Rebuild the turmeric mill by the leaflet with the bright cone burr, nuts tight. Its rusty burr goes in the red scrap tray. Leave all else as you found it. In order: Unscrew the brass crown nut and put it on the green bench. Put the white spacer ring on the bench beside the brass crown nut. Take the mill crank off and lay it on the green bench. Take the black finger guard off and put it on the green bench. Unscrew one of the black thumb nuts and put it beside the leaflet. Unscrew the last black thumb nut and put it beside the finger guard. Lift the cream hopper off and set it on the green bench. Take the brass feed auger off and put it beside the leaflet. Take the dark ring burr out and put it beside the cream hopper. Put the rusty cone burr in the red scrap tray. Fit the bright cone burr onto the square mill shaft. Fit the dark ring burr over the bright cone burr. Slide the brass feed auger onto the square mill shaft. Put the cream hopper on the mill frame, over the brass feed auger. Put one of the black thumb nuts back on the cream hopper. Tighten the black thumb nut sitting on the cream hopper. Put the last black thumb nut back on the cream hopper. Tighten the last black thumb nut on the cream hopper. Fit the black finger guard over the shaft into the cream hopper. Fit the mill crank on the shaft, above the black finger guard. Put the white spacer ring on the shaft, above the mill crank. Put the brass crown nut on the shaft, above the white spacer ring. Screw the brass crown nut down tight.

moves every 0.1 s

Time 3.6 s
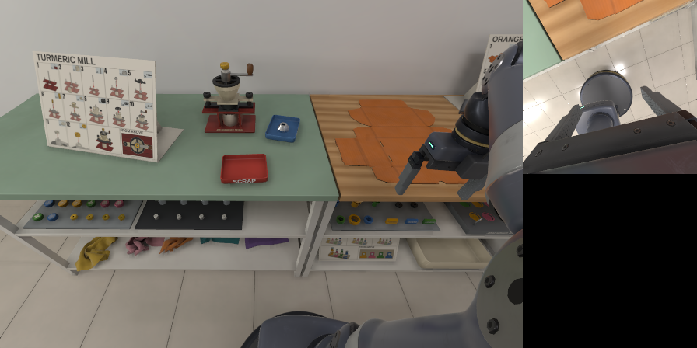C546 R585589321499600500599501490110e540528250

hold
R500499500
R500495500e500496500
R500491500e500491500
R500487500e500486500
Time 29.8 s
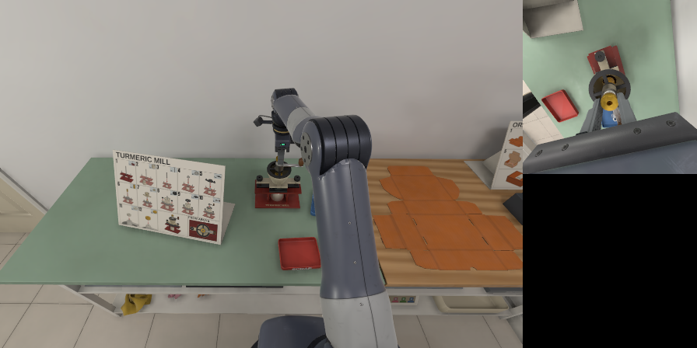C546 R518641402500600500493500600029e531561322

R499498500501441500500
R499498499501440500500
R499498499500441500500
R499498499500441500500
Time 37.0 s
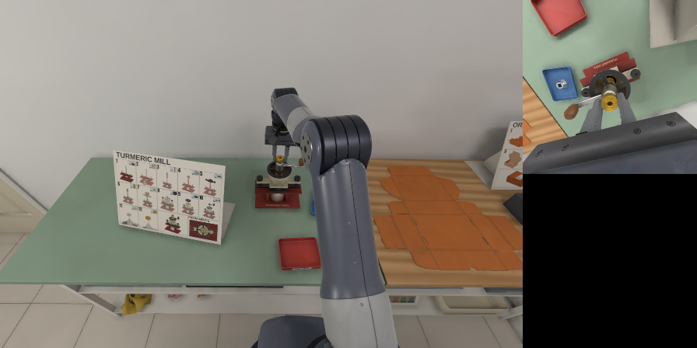C546 R517640403500600500400500508029e531561322

hold
hold
R500499499500500500510
R500499499500500500509
hold
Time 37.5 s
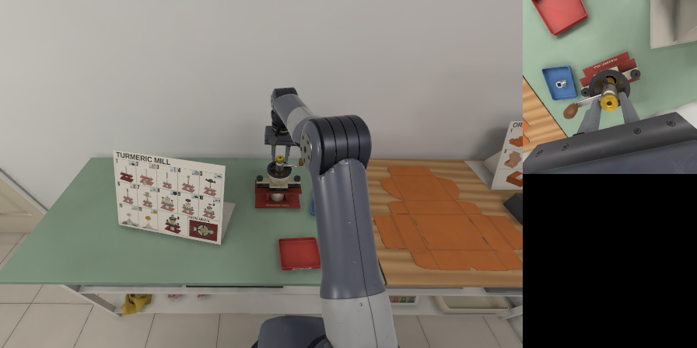C546 R517640403500600500400500507038e531561322

R501499499
R501499499501512500500
R501499499501532501500
R501499498500546501500
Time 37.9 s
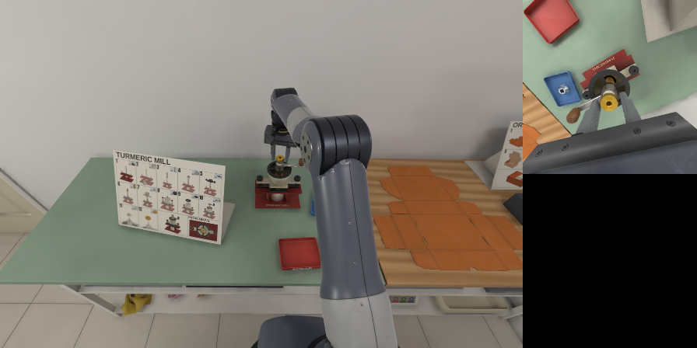C546 R517640403499600501404499529038e531560322

R501499498500551500500
R501499499500552500500
R501499499500551501500
R501499499500552501500
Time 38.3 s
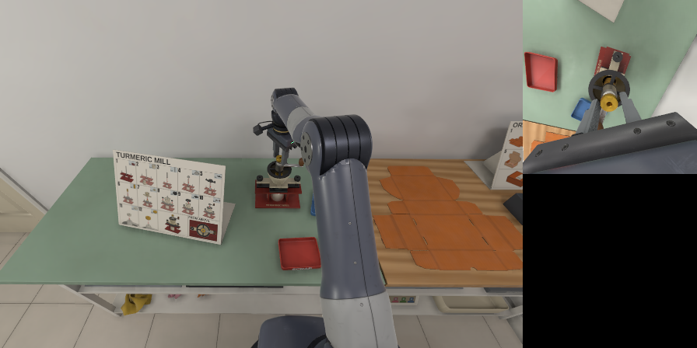C546 R517640403499600500453499588038e531560322

R501499499500551500500
R501499499500550500500
R500499498500550500500
R500499498500551501500
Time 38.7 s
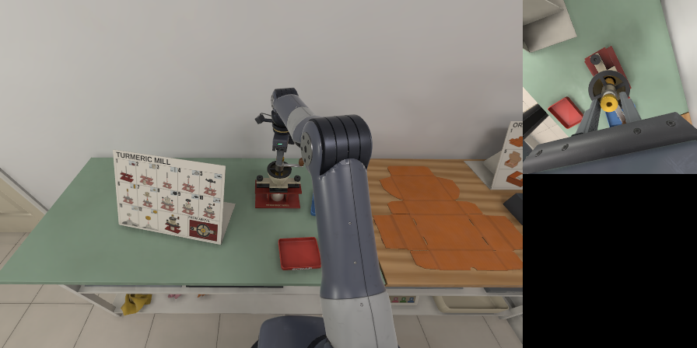C546 R517640403500600500528500596038e531560322

R501499499500552501500
R501499499500551500500
R501499499500551500500
R501499499500540501477
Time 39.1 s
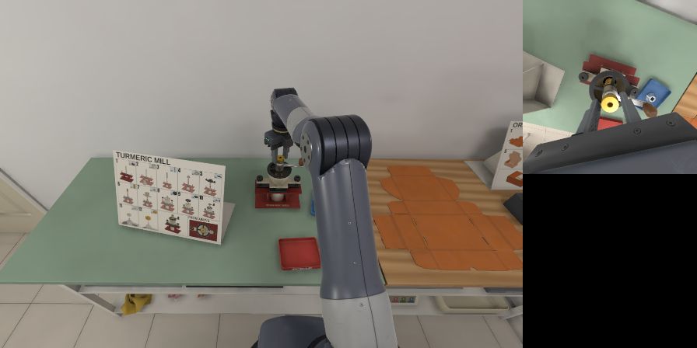C546 R517640403500600500588500547038e531560322

R501499499500519501500
hold
hold
hold
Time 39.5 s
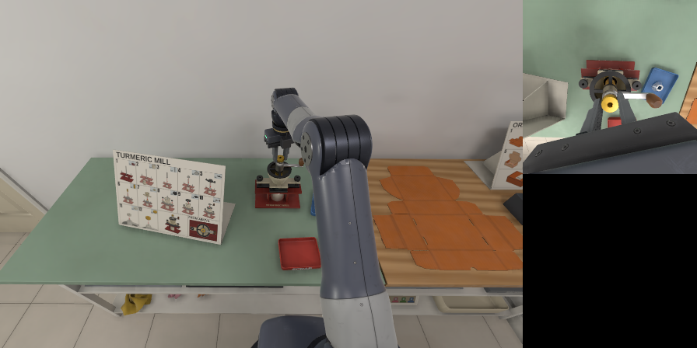C546 R517640403499600500595501532028e531560322

hold
R501498498500488500500
R501498498500467500500
R501498498500454499500
